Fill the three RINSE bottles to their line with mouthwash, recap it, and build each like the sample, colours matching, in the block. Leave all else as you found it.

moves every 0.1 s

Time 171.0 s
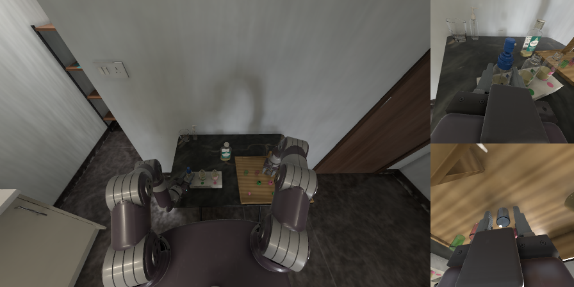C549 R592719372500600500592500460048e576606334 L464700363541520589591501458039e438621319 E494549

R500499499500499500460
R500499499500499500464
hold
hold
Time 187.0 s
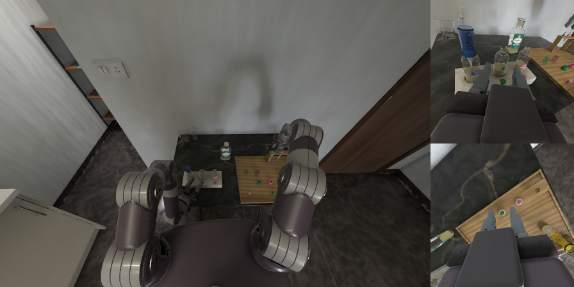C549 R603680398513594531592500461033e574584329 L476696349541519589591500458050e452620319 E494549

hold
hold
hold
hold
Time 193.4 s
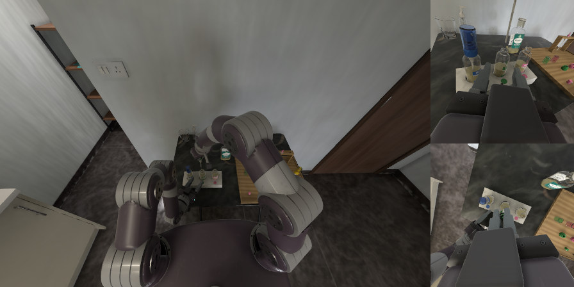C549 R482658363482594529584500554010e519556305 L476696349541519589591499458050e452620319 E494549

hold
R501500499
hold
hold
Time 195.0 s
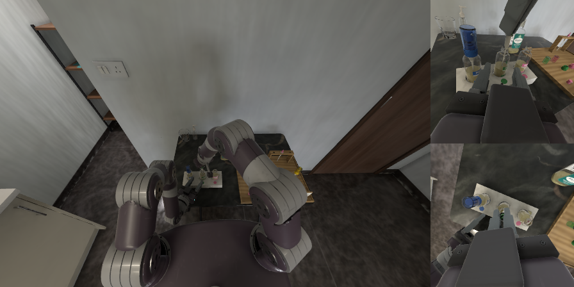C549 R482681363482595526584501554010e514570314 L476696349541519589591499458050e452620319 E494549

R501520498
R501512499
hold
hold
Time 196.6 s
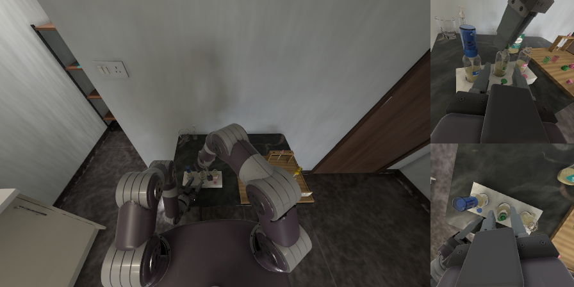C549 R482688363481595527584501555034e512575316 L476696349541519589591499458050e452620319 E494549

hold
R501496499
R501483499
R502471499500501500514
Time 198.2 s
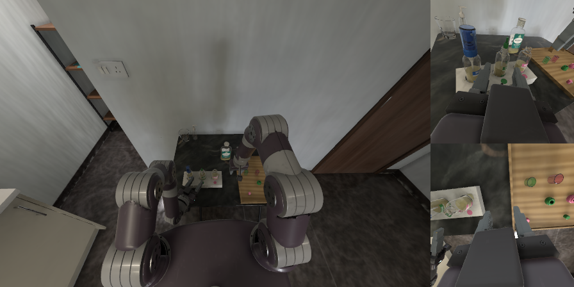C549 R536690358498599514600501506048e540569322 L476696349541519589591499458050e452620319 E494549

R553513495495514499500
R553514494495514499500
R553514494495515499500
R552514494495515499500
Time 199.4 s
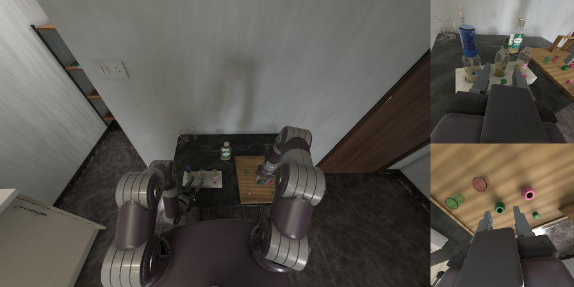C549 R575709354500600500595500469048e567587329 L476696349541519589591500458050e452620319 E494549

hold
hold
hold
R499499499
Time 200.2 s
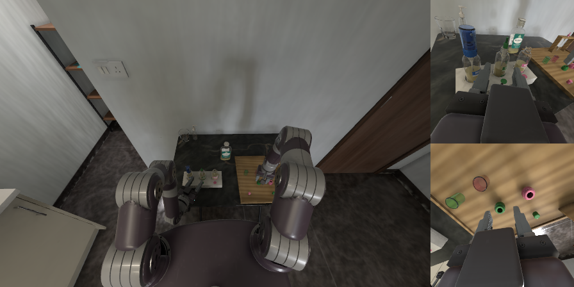C549 R575709354500600500595500469048e566587329 L476696349541519589591500458050e452620319 E494549

R494518501 L509502519501500500500
R496521501500499500500 L512504524
R498519500500499500460 L512504525
R499511499500500500460 L511503522
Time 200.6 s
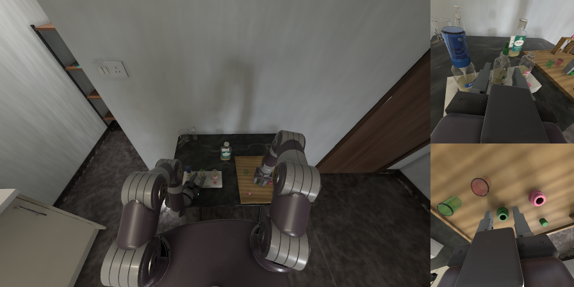C549 R573718354500600499596500470030e566595331 L481698359541518589591500458050e458620320 E494549

R500502499500500500469 L508502518
L504501510
hold
hold
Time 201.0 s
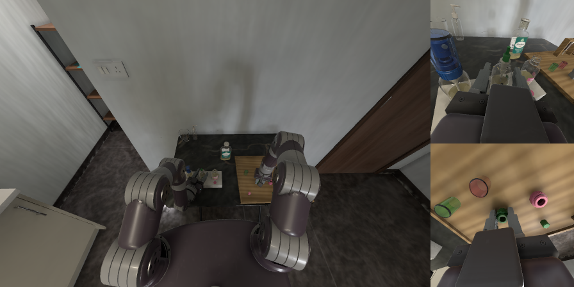C549 R573718355500600499596500470025e566596332 L483699364541518589591500458050e460620321 E494549

L500499499500500500460
L500499499500500500460
L500500499500500500490
L500500499500500500490
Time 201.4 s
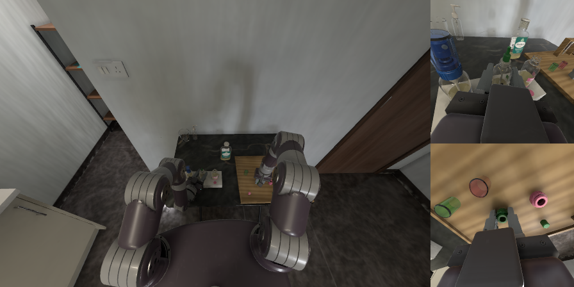C549 R573718355500600499596500470025e566596332 L483699364541519589591500458039e460620321 E494549

L500500499500500500490
hold
hold
hold
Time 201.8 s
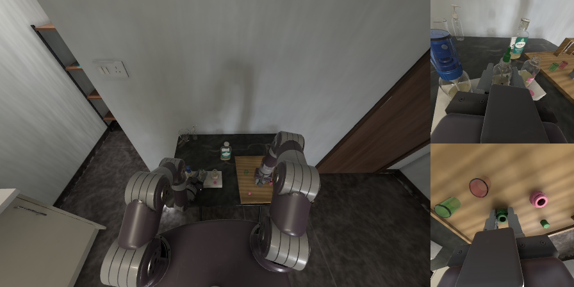C549 R573718355500600499596500470025e566596332 L483699364541519589591500458039e460620321 E494549

hold
hold
R499488499
R497475500501499500500
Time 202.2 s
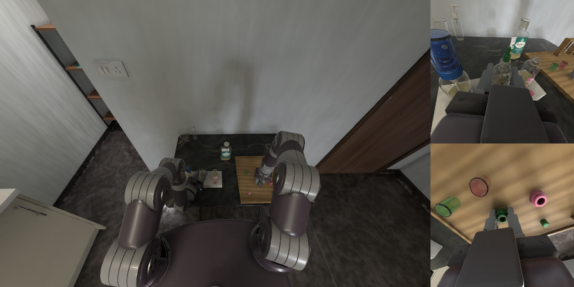C549 R573717355500600500596500470025e566594331 L483699364541519589591500458039e460620321 E494549

R488466501500491500500
R475465501499480500500
R461470502499469500500
R452476503500461500500
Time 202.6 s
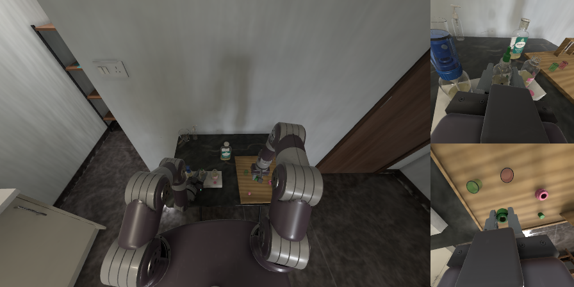C549 R563703356501600500600499498025e558582329 L483699364541518589591500458039e460620321 E494549

R448479503500458500500
R447480502499457501500
R446480503499457501500
R446480503499457501500
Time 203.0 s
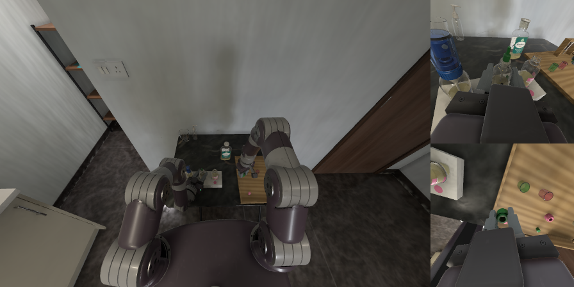C549 R541694357501600500582499557025e542575326 L483699364541518589591500458039e461620321 E494549

R447479503500457501500
R447479503500457501500
R447480503500457500500
R447480503500457500500
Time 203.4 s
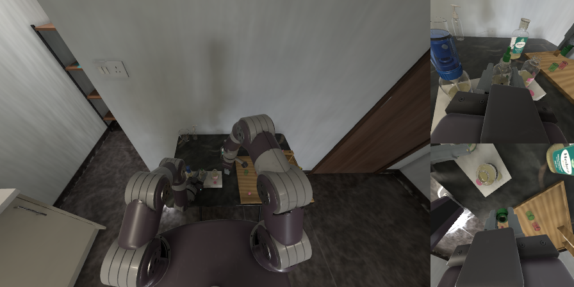C549 R519686359501600500531500595025e529570322 L483699364541518589591500458039e461620321 E494549

R447479503500457501500
R447480503499458501500
R447480503499457501500
R449482503500458501500
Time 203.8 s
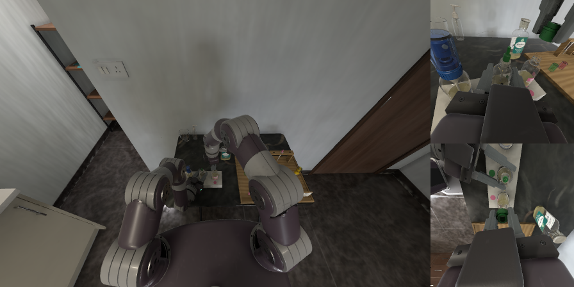C549 R496678361501600500468501595025e517569319 L484699364541518589591500458039e461620321 E494549

R458494502500467501500
R470509501500477501500
R485520500501487501500
R495523500
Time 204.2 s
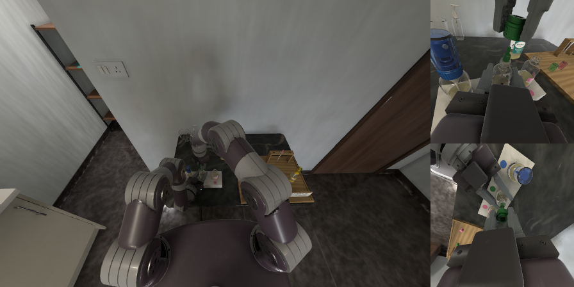C549 R483680362501600499436501577025e510575319 L484699364541518589591500458039e461620321 E494549

R500515500
R501505499
R501500499500500500500
hold
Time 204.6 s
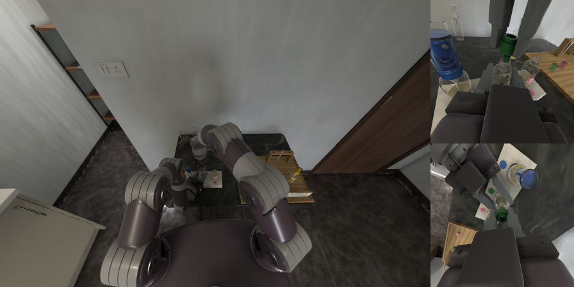C549 R483684362500600500436500577025e509577321 L484699364541518589591500458039e461620321 E494549

hold
hold
hold
hold
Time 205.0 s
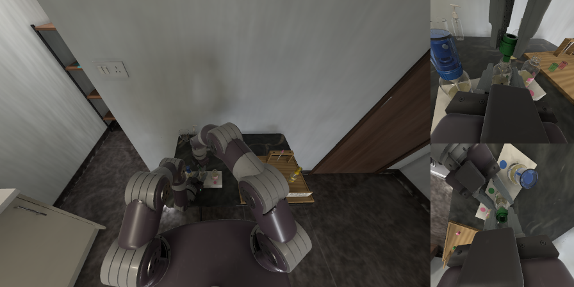C549 R483684362500600500436500577025e509578321 L484699364541518589591500458039e461620321 E494549

hold
R501499499
hold
hold
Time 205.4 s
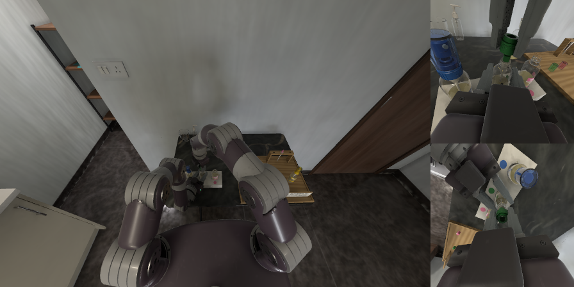C549 R483684362500600500436500577025e509577321 L484699364541518589591500458039e461620321 E494549

hold
R501504498
R501508497
R501507498
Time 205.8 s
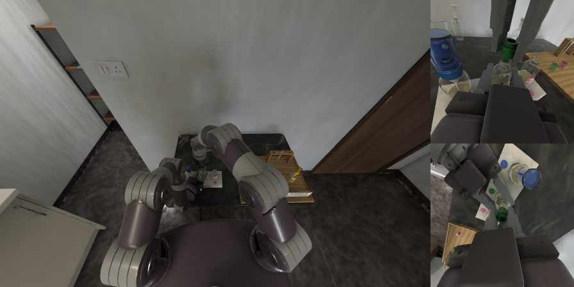C549 R483686361500600500436500577025e509579321 L484699364541518589591500458039e461620321 E494549

R500504499
hold
hold
hold
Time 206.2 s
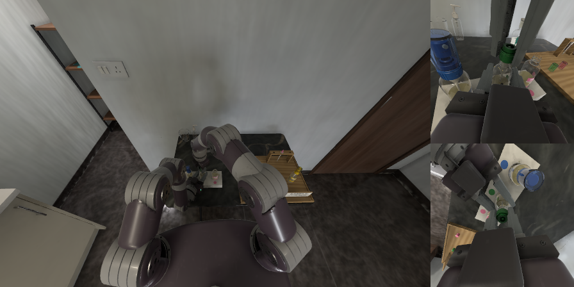C549 R483687361500600500436500577025e509579321 L484699364541518589591500458039e461620321 E494549

hold
hold
hold
hold
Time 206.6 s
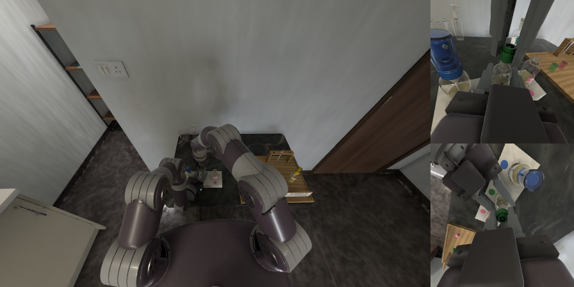C549 R483687361500600500436500577025e509579321 L484699364541518589591500458039e461620321 E494549

R500500499
R500501500500499500500
R500502500
R500502500
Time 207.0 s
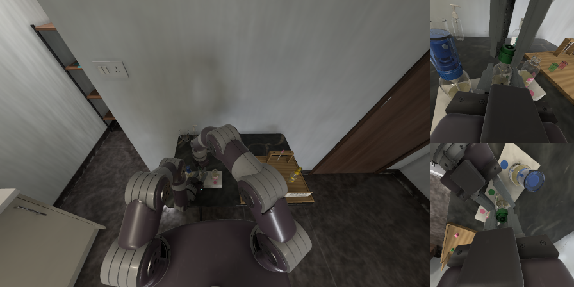C549 R483688361500600500435500576025e509580321 L484699364541518589591500458039e461620321 E494549

hold
R501501499
R501501499
R501502499
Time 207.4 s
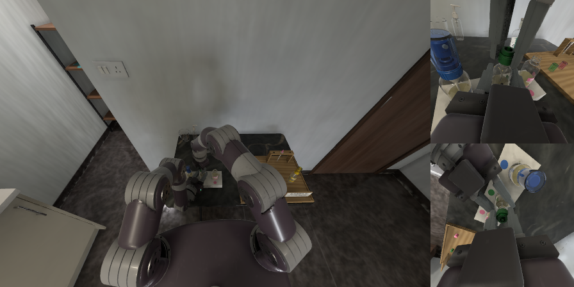C549 R483689362500600500435500576025e509581322 L484699364541518589591500458039e461620321 E494549

hold
hold
R500504499
R500504500501504500500
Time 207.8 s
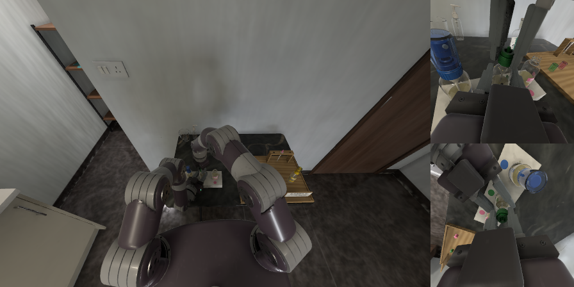C549 R483690362500600500435500576025e508581322 L484699364541518589591500458039e461620321 E494549

R501502499500523500500
R501500499500544501500
R501500499500553500500
R501501499500555500500
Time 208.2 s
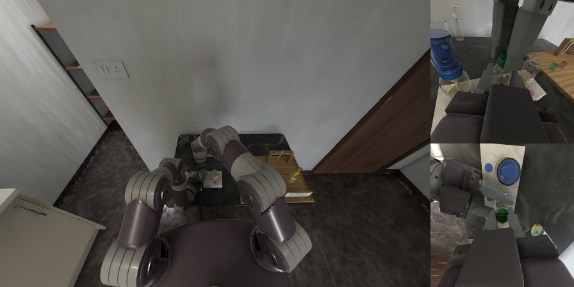C549 R483690362500600500484500599025e508582322 L484699364541518589591500458039e461620321 E494549

R501501499500555500500
R501500499500555500500
R501501498500555501500
R501501498500555501500
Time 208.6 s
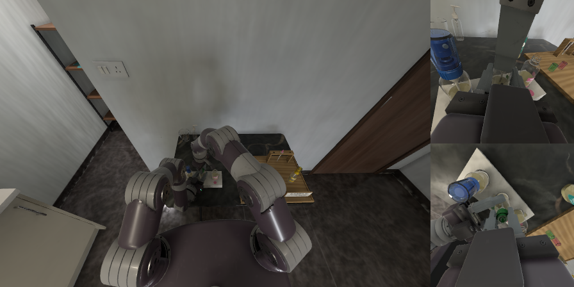C549 R483690362500600500562500578025e508582322 L484699364541518589591500458039e461621321 E494549

R500501498500555500500
R500501498499555500500
R500501498499555501500 L500500500
R500501498500555501500
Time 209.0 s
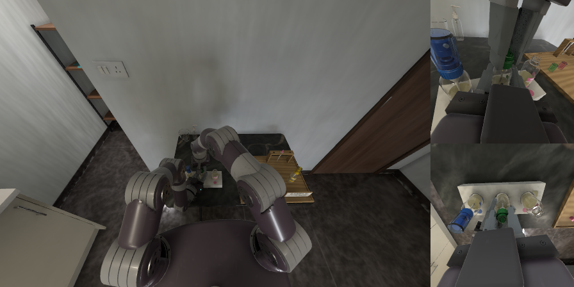C549 R483691362500600500600500506025e508582322 L484699364541518589591500458039e461621321 E494549

R500500498500555501500
R499500498499555501500 L500500500499500501500
R499501499499555501500
R499500499500555501500
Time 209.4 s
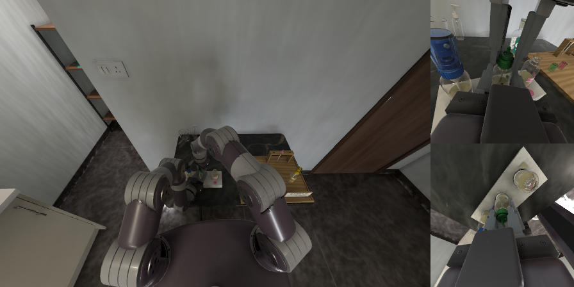C549 R483691362500600500572500431025e508582322 L483699364541518589591499458039e460620321 E494549

R499500499500555501500
R499500499500555501500
R499500499500555501500
R499500499500555501500
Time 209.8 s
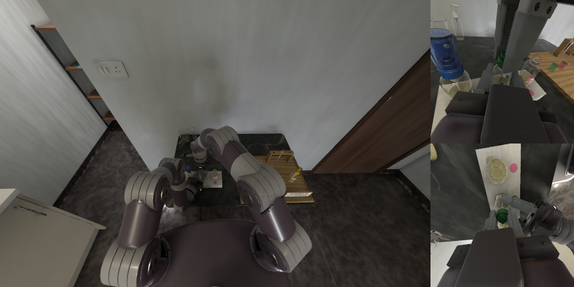C549 R483691362500600500497500400025e508582322 L483699364541518589591499458039e460620321 E494549

R499500500500555501500
R499500500500552501500
R499500500500532501500
R499500500501511501500
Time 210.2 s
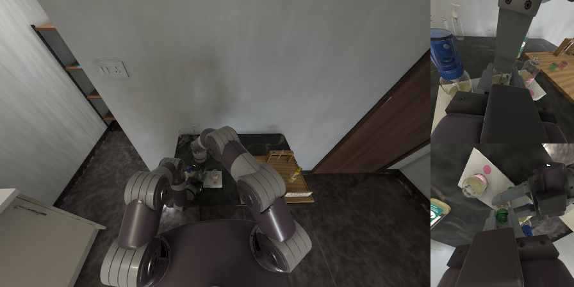C549 R483691362500600500434500425025e508582322 L483699364541519589591499458039e460620321 E494549

hold
R499500500500500500500
hold
hold
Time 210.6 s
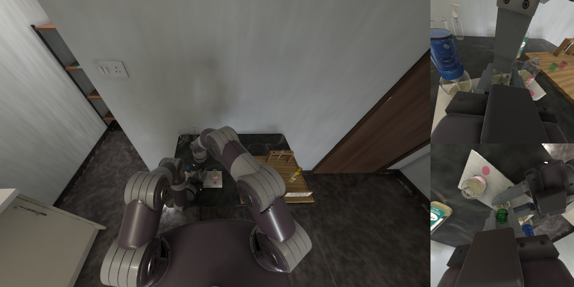C549 R483691362501600500433500426025e508582322 L483699364541519589591499458039e460620321 E494549

R500500500501499501510 L501499499
hold
hold
R500499499500500500500
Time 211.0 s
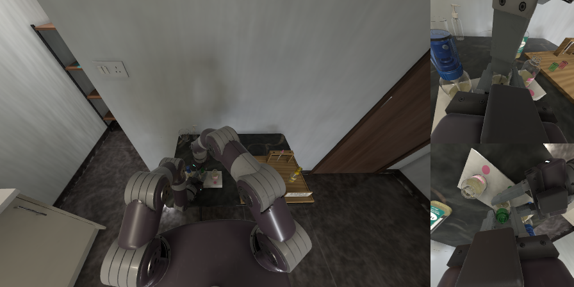C549 R483691362500600500433500426035e508582322 L484699364541519589591500458039e461620321 E494549

R500499499500496500500
R500499499500477500500
R500499499500457500500
R500499499501448500500
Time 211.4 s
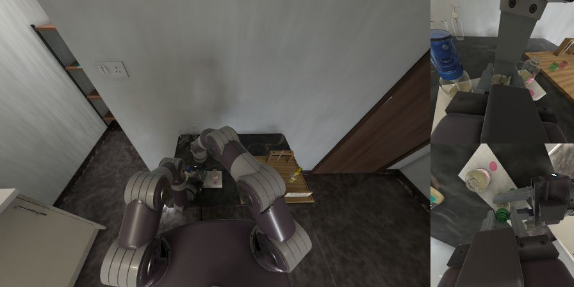C549 R483691362500600500461500408035e508582322 L484699364541519589591500458039e461620321 E494549

R500499499501446500500
R501499499500445499500
R501499499500445499500
R500499499500446500500
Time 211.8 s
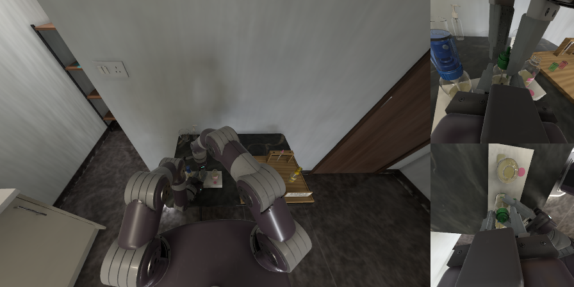C549 R483691361500600500532500405035e508582322 L484699364541519589591500458039e461620321 E494549

R500499499500446500500
R501499500501446500500
R501499499501446500500
R501499499500446499500
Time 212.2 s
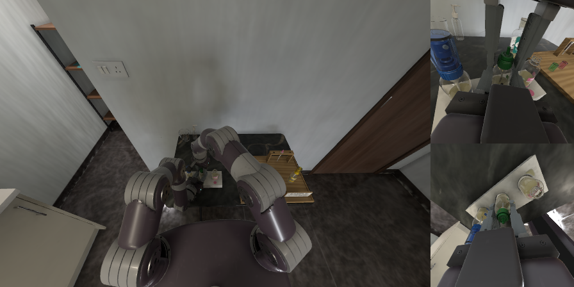C549 R483691362500600500591500458035e508582322 L484699364541519589591500458039e461620321 E494549

R500499499500445499500
R500499499500445499500
R500499499500446500500
R501499499500446500500
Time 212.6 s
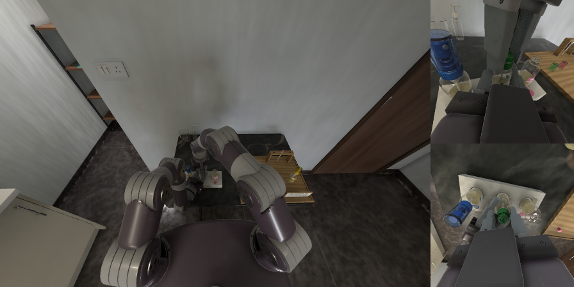C549 R483691361500600500588500548035e508582322 L484699364541519589591500458039e461620321 E494549

R501499499501446500500
R500500499501446499500
R500500499501446499500
R501499500500445500500
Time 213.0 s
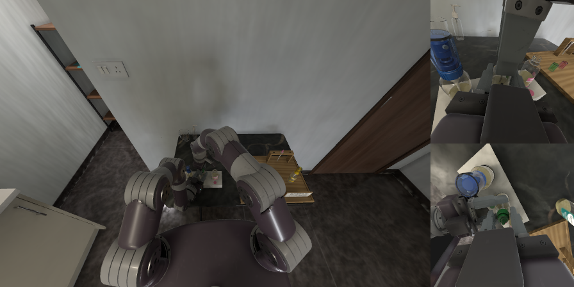C549 R483691361500600500525500597035e508582322 L484699364541519589591500458039e461620321 E494549

R501499500500445500500
R500499499501446499500
R500499499501446499500
R501499499500446500500
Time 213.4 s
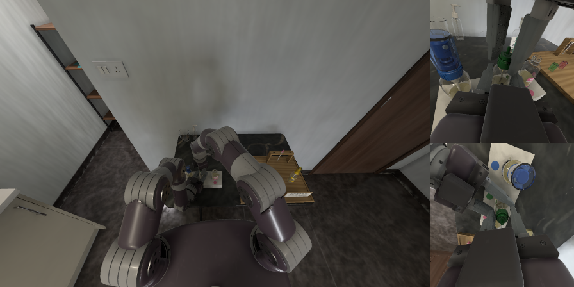C549 R483691362500600500446500584035e508582322 L484699364541519589591500458039e461620321 E494549

R501499499500446500500
R500499499501446500500
R500499499501445500500
R501499499501445499500
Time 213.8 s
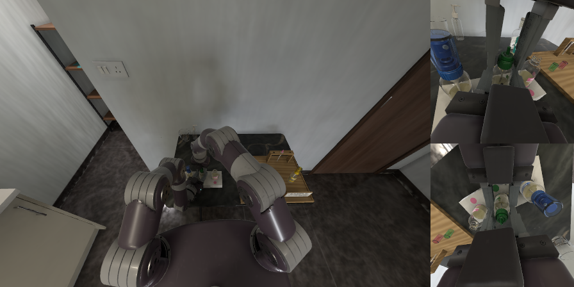C549 R483691362500600500402500517035e508582322 L484699364541519589591500458039e461620321 E494549

R501499499500450499500
R500499499500469500500
hold
R501499499500498500500
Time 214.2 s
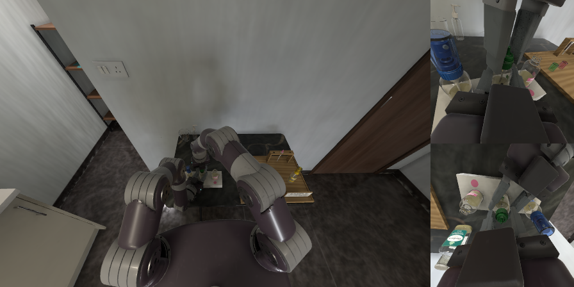C549 R483691361500600500405500469035e508582322 L484699364541519589591500458039e461620321 E494549

R501499499500500500465
hold
hold
hold
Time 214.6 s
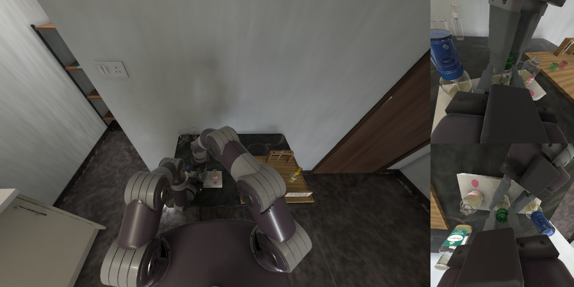C549 R483691362500600500405500469025e508582322 L483699364541519589591500458039e461620321 E494549

R500499499500504500500
R500500499500523501500
R500500499500543501500
R500500499500553501500
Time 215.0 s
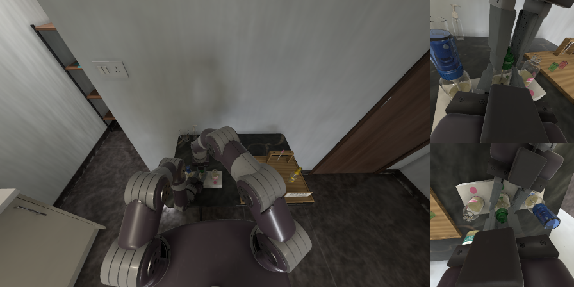C549 R483691362500600500400500502025e508582322 L483699364541519589591500458039e461620321 E494549

R500500499500554501500
R499500500500554501500
R499500500500555501500
R499500500500555501500
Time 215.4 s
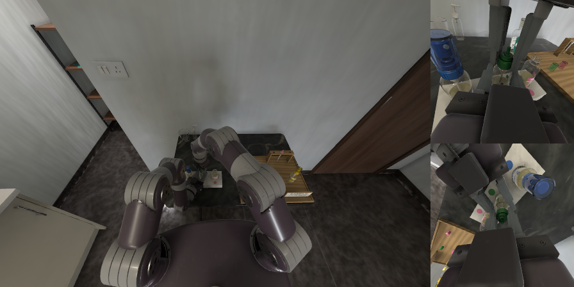C549 R483691362500600500426501568025e508583322 L483699364541519589591500458039e461620321 E494549

R500500499500554501500
R500500499501554501500
R500500499501554501500
R500500500500555501500
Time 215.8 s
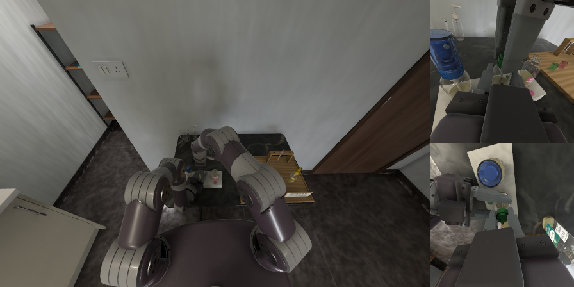C549 R483691361500600500509500600025e508582322 L483699364541518589591500458039e461620321 E494549

R500500500500555500500
R500500500500554500500
R500500499501554500500
R500500499501554500500
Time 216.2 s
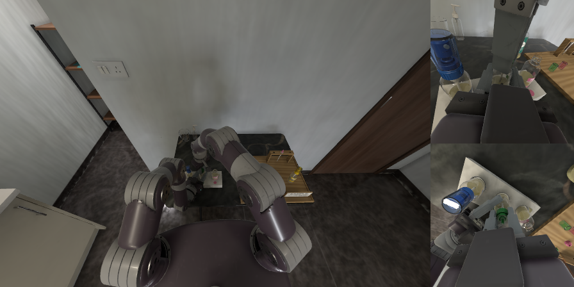C549 R483691361500600500580500561025e508583322 L483699364541518589591500458039e461620321 E494549

R500500500500554501500
R500500500500555501500
R500500500500555500500
R500500499500554500500
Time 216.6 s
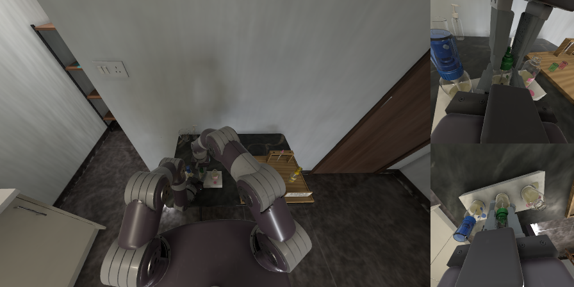C549 R483691362500600499598500483025e508583322 L483699364541519589591500458039e461620321 E494549

R500500499501554500500
R500500499500554500500
R500500499500554500500
R500500499500555500500
